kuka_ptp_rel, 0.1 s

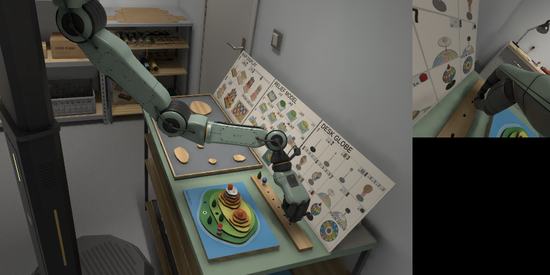R joints 46 40 52 -34 -69 60, 509 -594 56, -1 -5 -100, -19 -98 5, 0, tips 19 43 148, 22 71 150, 8 52 83, -14 49 74. Torso joints 680. Base. Camera -315 -1066 904, 55 64 -54, 79 -61 8

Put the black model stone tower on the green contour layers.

PTP_REL {A1 0.26, A2 -2.29, A3 5.31, A4 0.93, A5 -1.84, A6 -2.69}
